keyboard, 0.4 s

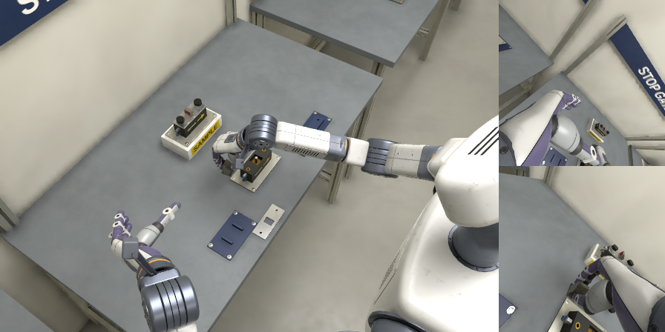R -68 1080 767, 0 100 1, -90 0 44, 13, tips 15 32 124, 24 60 126, 6 60 125, -10 41 57, -22 41 51. L -191 732 413, 15 25 96, 92 -39 -4, 96, tips 15 12 123, 21 -106 124, 4 -106 125, -13 -107 122, -28 -104 102. Camera 1175, 0 82 58, 100 0 0

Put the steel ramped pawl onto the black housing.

R> d29 r8 w18 q27 x12 ring 0 1 -1
